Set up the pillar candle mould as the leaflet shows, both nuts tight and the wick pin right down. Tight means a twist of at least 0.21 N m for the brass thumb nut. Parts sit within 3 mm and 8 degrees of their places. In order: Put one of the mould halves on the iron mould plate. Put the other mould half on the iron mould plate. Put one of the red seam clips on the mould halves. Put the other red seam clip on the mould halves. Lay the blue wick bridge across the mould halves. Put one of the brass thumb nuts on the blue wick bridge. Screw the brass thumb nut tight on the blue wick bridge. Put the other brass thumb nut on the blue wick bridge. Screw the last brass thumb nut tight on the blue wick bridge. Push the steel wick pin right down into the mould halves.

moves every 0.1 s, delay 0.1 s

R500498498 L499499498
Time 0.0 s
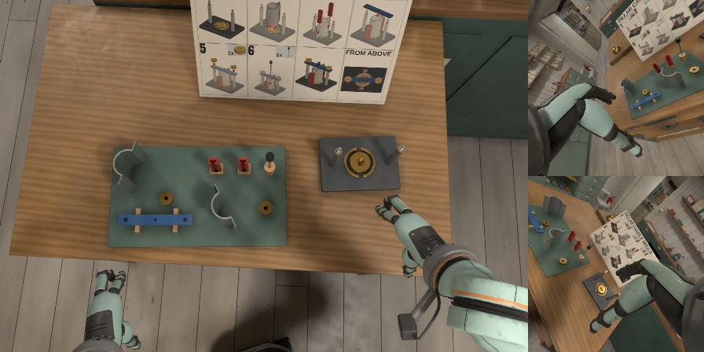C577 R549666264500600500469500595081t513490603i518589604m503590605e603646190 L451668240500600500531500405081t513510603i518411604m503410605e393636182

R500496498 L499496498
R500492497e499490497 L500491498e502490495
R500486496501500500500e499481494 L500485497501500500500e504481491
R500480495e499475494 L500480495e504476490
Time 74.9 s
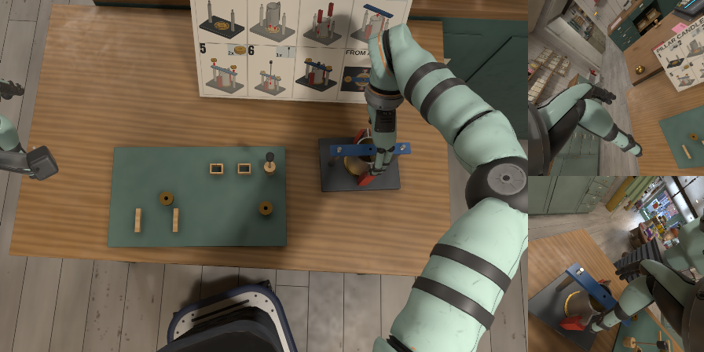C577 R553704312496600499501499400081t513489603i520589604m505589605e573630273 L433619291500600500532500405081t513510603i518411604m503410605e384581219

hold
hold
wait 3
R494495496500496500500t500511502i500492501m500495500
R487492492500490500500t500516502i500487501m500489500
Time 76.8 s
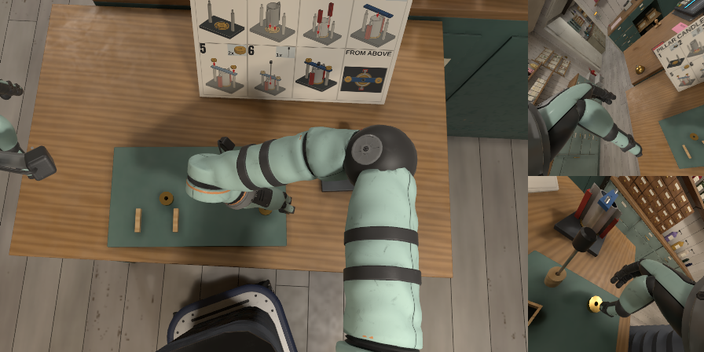C577 R503725287501600500597499477037t513516604i520565605m505566605e537639286 L433619291500600500532500405081t513510603i518411604m503410605e384581219

R501508499
hold
hold
hold
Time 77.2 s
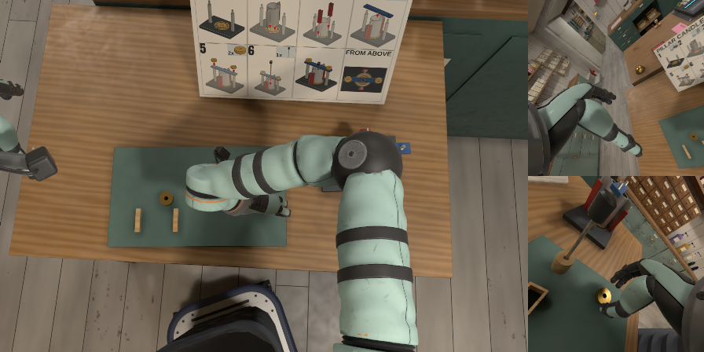C577 R502730287500600500598500480040t512513605i520566605m505565605e535643286 L433619291500600500532500405081t513510603i518411604m503410605e384581219

hold
hold
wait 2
R500504500
R500508500
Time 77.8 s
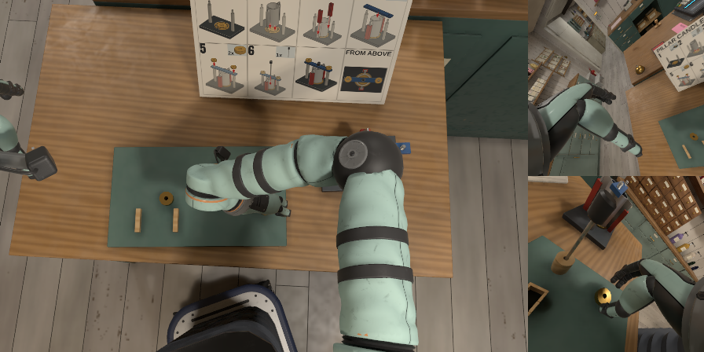C577 R502731287500600500598500479040t512513605i520566605m505565605e535644286 L433619291500600500532500405081t513510603i518411604m503410605e384581219

R500508499
R500507499
R501505499
R501502499
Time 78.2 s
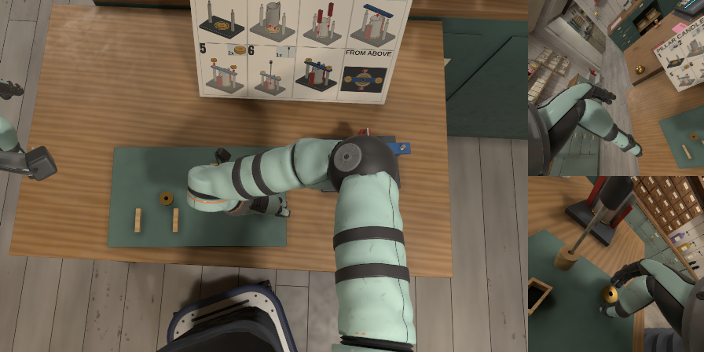C577 R502735287500600500598500479040t512513605i520566605m505565605e534646285 L433619291500600500532500405081t513510603i518411604m503410605e384581219

R500500499
hold
hold
Rt500503500i500497500m500498500
Rt500506500i500492500m500492500
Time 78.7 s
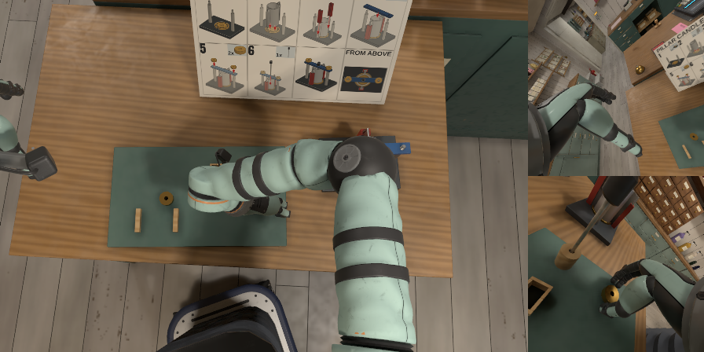C577 R502735287500600500598500479039t513514605i520565605m505565605e534647285 L433619291500600500532500405081t513510603i518411604m503410605e384581219

Ri500490500m500490500
Rt500505500i500495500m500496500
Rt500505500i500496500m500496500
Rt500503499i500499500m500499500
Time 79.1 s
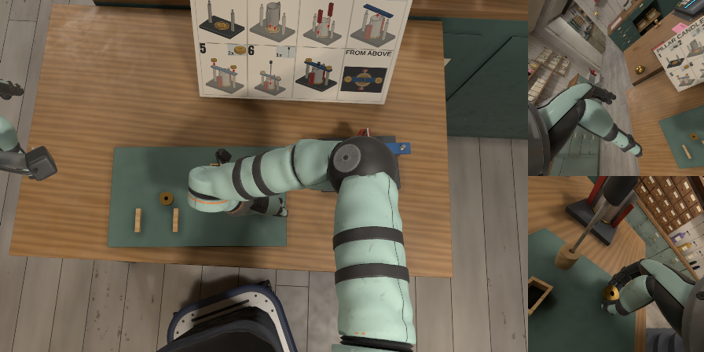C577 R502735287500600500598500479026t513518605i520557605m505558605e534647285 L433619291500600500532500405081t513510603i518411604m503410605e384581219

Rt501507498i500496499m500496499
Rt501512497i499494498m500494498
Rt501513497i499494498
Rt501513497i499493499m500493498
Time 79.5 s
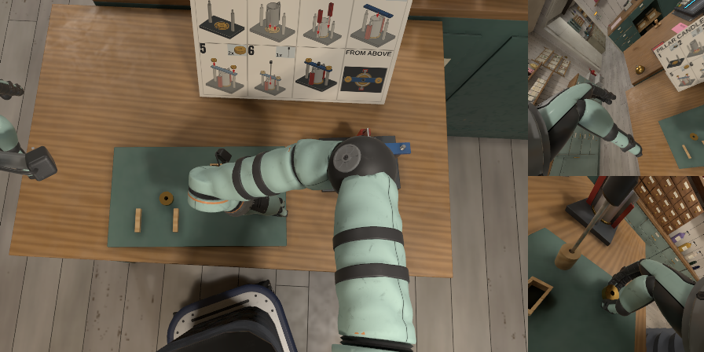C577 R502736287500600500598500479023t513520604i520556605m505557605e534647285 L433619291500600500532500405081t513510603i518411604m503410605e384581219

hold
Ri499493498
hold
R500497499
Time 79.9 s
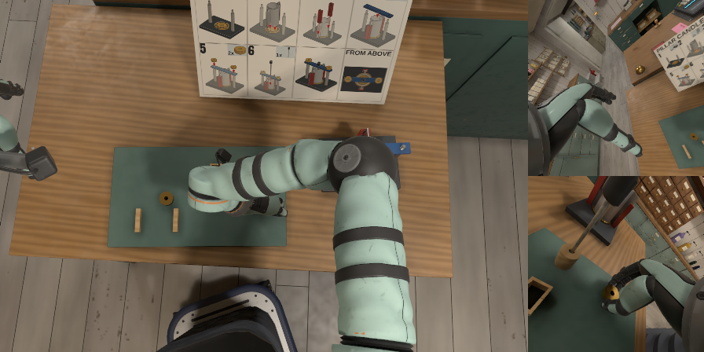C577 R502735287500600500598500479023t513520604i520555605m505556605e534647285 L433619291500600500532500405081t513510603i518411604m503410605e384581219

R501492499
R503485500
R511471503500498500500
R522458507500495500500
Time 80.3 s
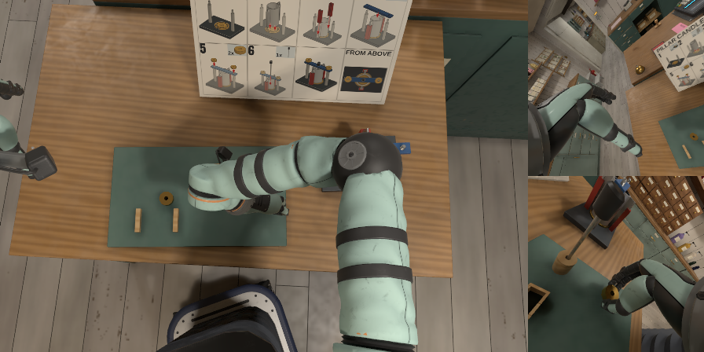C577 R503731287500600500598500480023t513520604i520555605m505556605e535644286 L433619291500600500532500405081t513510603i518411604m503410605e384581219

R537448513500491500500
R551443519500488500500e548448488
R561450522499487499500e556454478
R567462524499486499500e555464471
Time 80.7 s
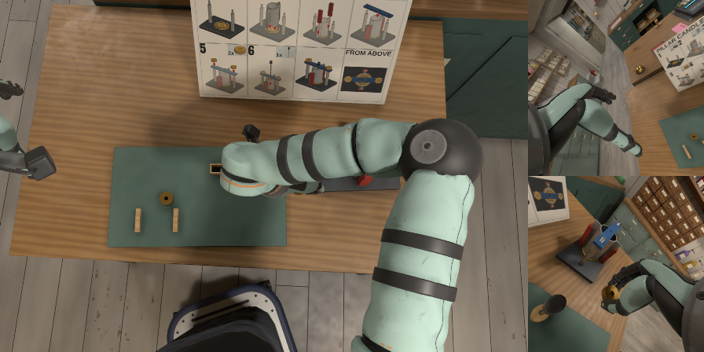C577 R521709294499600501600501495023t513520604i520555605m505556605e552624283 L433619291500600500532500405081t513510603i518411604m503410605e384581219

R569476526500485499500
R568488525500484499500
R563495524500485498500
R557498521501487498500
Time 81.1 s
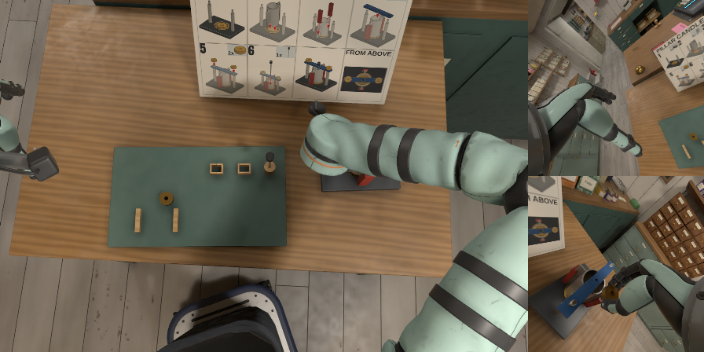C577 R551700306499600499598501518023t513520604i520555605m505556605e575613269 L433619291500600500532500405081t513510603i518411604m503410605e384581219

R544500515501490499500
R530502510501493499500
R515503505
R505503501
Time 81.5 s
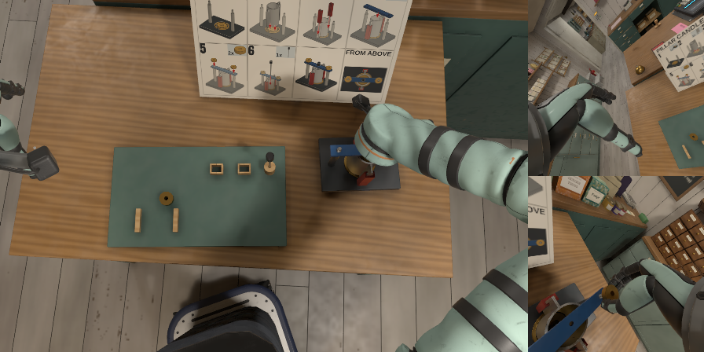C577 R568701312500600500595500530023t513520604i520555605m505556605e585613260 L433619291500600500532500405081t513510603i518411604m503410605e384581219

hold
hold
hold
hold
R499498498500499500500
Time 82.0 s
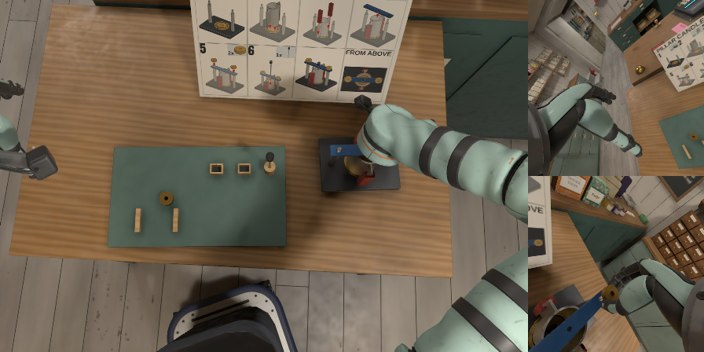C577 R569702312500600500595500531023t513520604i520555605m505556605e585614260 L433619291500600500532500405081t513510603i518411604m503410605e384581219

hold
R499500499499500499500
R498501499498501498500
R498502499498501498500
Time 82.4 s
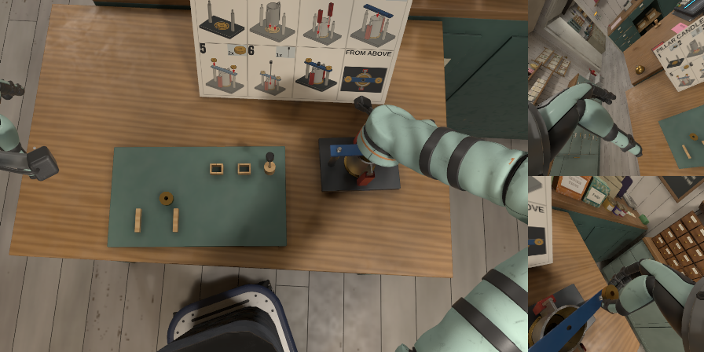C577 R569703312501600499595499531023t513520604i520555605m505556605e584614261 L433619291500600500532500405081t513510603i518411604m503410605e384581219

R499502499499500499500
R500501499
R500501498
R499501498
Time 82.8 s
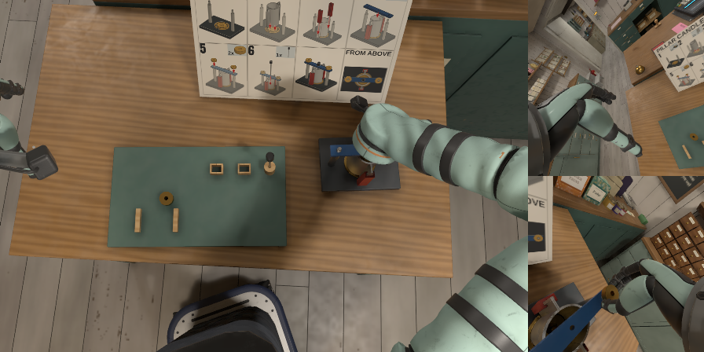C577 R569704312502600497595498531023t513520604i520555605m505556605e583614262 L433619291500600500532500405081t513510603i518411604m503410605e384581219

R499501499
hold
hold
R500499498502513501500t501510498i499496499m500495498
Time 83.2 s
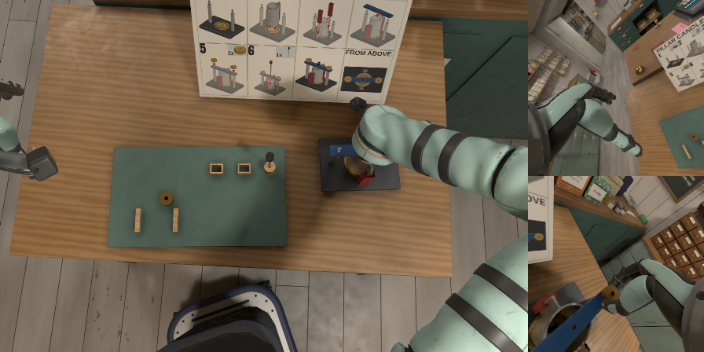C577 R569705312502600497595498531023t513520604i520555605m505556605e583615262 L433619291500600500532500405081t513510603i518411604m503410605e384581219

R500498498503528502500t500503500i500499500m500498500
R500498499502540502500t500501500i500499500m500499500
R500498499501549501500t500501500i500499500
R499498499500552500500
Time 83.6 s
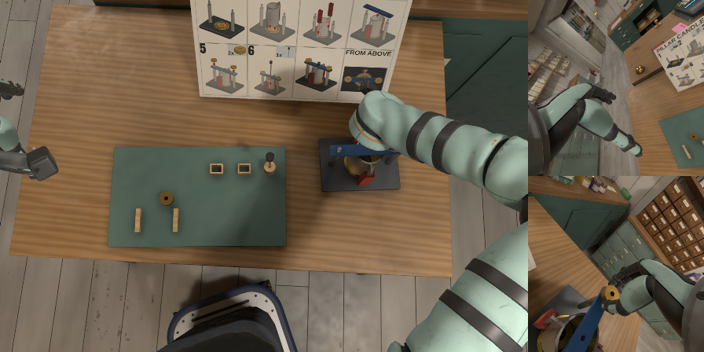C577 R569705312500600500600500493025t512518605i520555605m506556605e580616266 L433619291500600500532500405081t513510603i518411604m503410605e384581219

R499498499500552499500
R499499498500552500500
R499499498500551500500t502503499
R499498499500551500500
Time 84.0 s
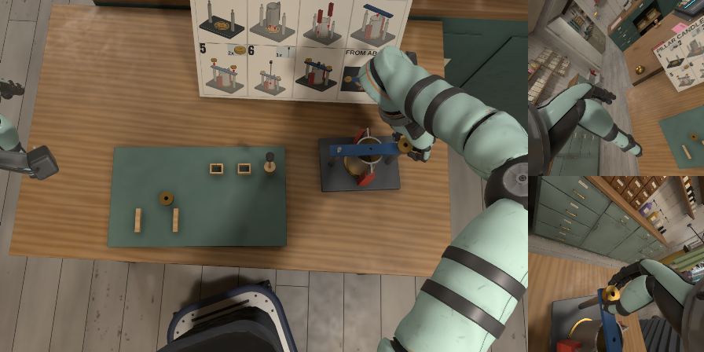C577 R569705312500600500564500423025t511518605i520556605m506557606e574622272 L433619291500600500532500405081t513510603i518411604m503410605e384581219

R499498499500552500500t502503499i499498499m500497499
R499498499500552500500t502503500
R499498499500552500500t501504500
R500499499501551500500t500508499i499495499m499494498
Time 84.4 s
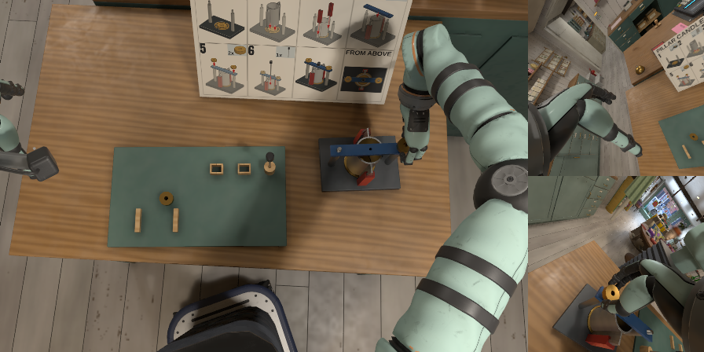C577 R569705312500600500489500401025t513519604i520557605m506558606e575629272 L433619291500600500532500405081t513510603i518411604m503410605e384581219

R500498499501551500500t500512497i499492498m499492497e521502484
R500498499501552501500
R500498499501552501500t500509498
R500498499501552500500t499508498i499494499m500494498
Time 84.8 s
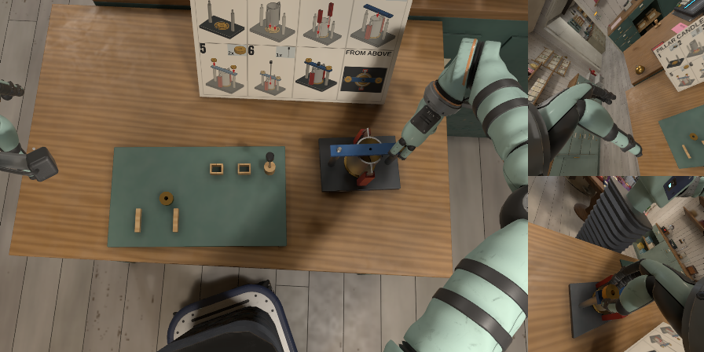C577 R569705312500600500421500439023t513521604i521556605m505557605e584630264 L433619291500600500532500405081t513510603i518411604m503410605e384581219

R500498499501552500500t499507498
R500498499501552500500
R500498500501552500500t499506499i499495499m500495499
R500498500501551500500
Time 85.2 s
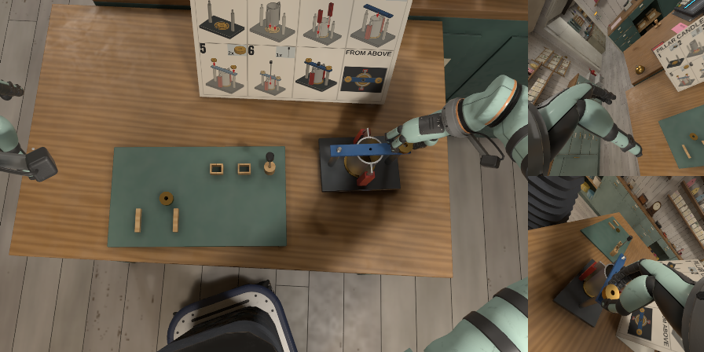C577 R568706312500600499401500514023t513521604i521556605m505557605e595624250 L433619291500600500532500405081t513510603i518411604m503410605e384581219

R501498499501549499500m500496499
R501498499501540499500t499506499i499496499m500497499
R501498499502530500500t499504499
R501498499502521500500t499502499i499498499m500498499
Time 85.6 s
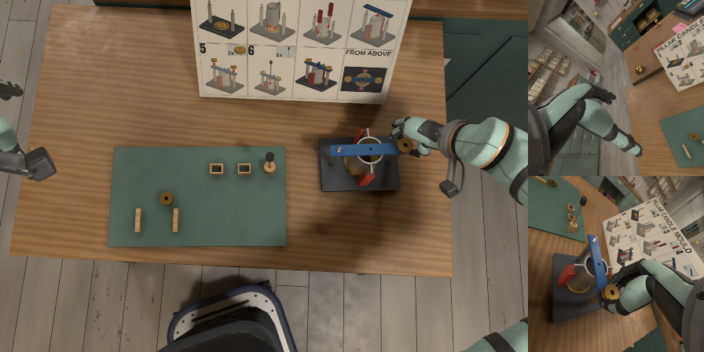C577 R568705312500600498435501576024t513520604i521557606m506557606e598617240 L433619291500600500532500405081t513510603i518411604m503410605e384581219

R500498499502511500500t500501500i500499500m500499500
R500498499501505500500t500499500i500501500m500501500
Rt500499500i500501500m500502500
R499498498501499499500t500498500i500502500m500503500
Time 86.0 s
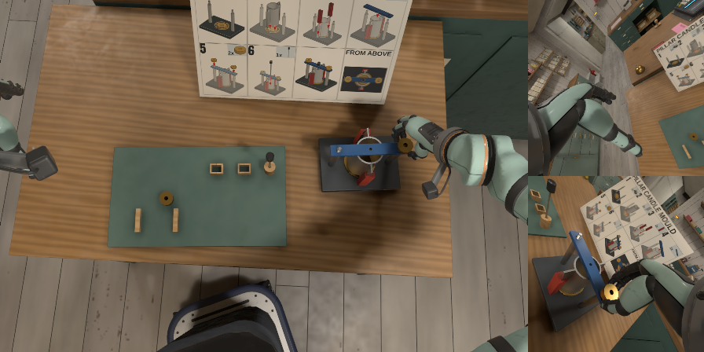C577 R569705313499600499454500589026t513519604i522558606m506557606e599616238 L433619291500600500532500405081t513510603i518411604m503410605e384581219

Rt500498500i500502500m500504500
Rt500496500i499506500m500506500
Ri499505500
Ri499503500
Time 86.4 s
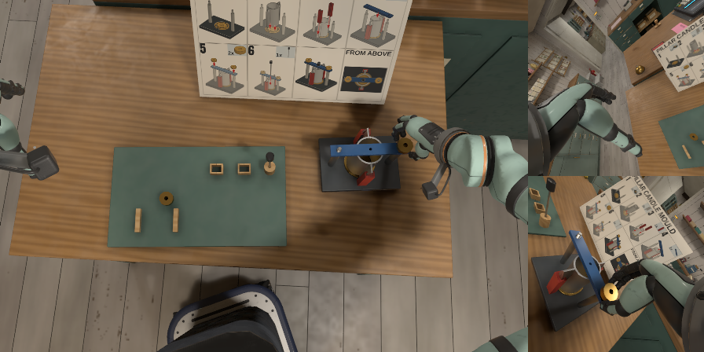C577 R569705312500600500453500588032t513517604i521561606m506562606e599616238 L433619291500600500532500405081t513510603i518411604m503410605e384581219

R498498498
hold
R498498498m500499500
hold
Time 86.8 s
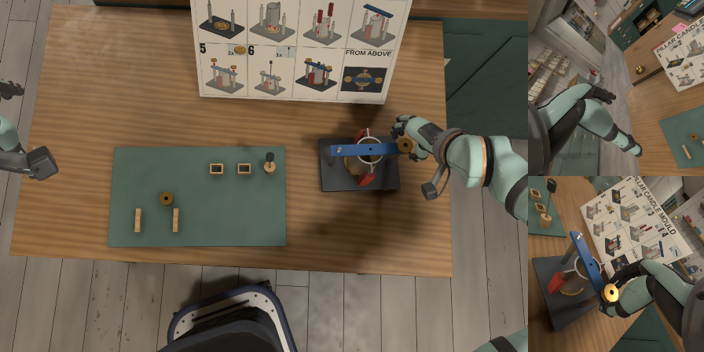C577 R569705312500600500453500588037t513515604i520564606m506565606e599616238 L433619291500600500532500405081t513510603i518411604m503410605e384581219

hold
R499499498500491500500
R500499498500482500500
R499498499500477500500
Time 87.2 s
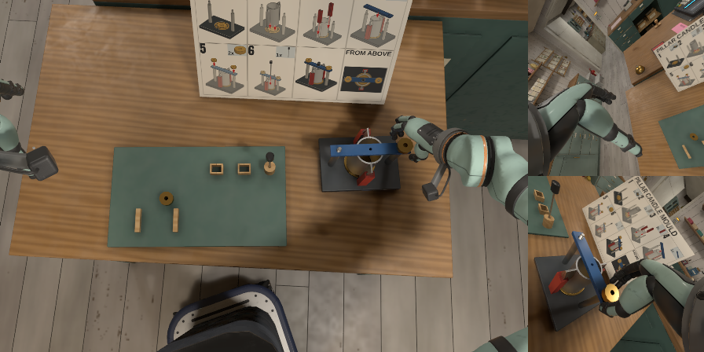C577 R569706312500600500448500586037t513515604i520564606m506564606e599616238 L433619291500600500532500405081t513510603i518411604m503410605e384581219

R499499499500466500500
R499499499500454500500
R499498500501447500500e489518528
R499498499501445500500
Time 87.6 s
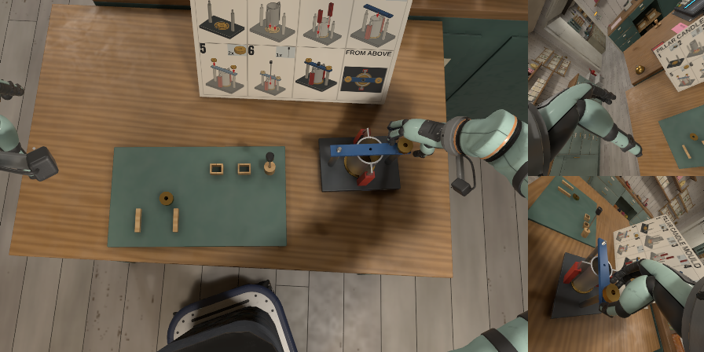C577 R568706312500600500413500549037t513515604i520564606m506564606e597620244 L433619291500600500532500405081t513510603i518411604m503410605e384581219

R499498499500444499500
R500499498500443499500
R499498498500443499500e471515537
R499498499499443498500
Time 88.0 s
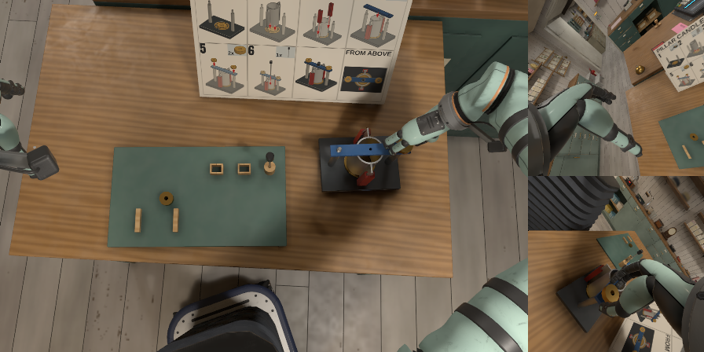C577 R568706312498600501410499457037t513515604i520564606m506564606e587630261 L433619291500600500532500405081t513510603i518411604m503410605e384581219

R500498499500443498500
R500499499500443498500
R500498498500442498500
R500498498500442498500
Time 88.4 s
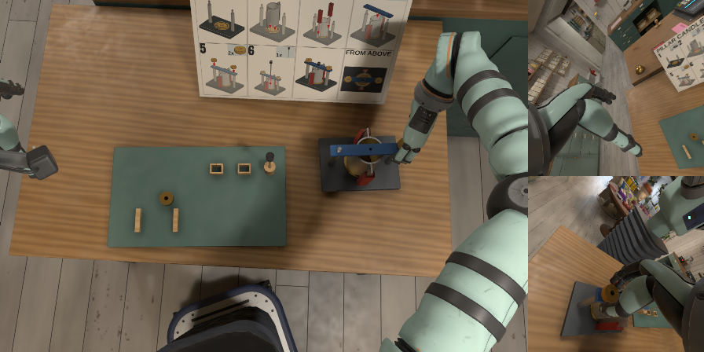C577 R568706312498600500464500407037t513515604i520564606m506564606e578631270 L433619291500600500532500405081t513510603i518411604m503410605e384581218

R501498499501442498500e488483507 Le502501502
R501498499501443498500
R500497499501443498500
R500497499501442499500
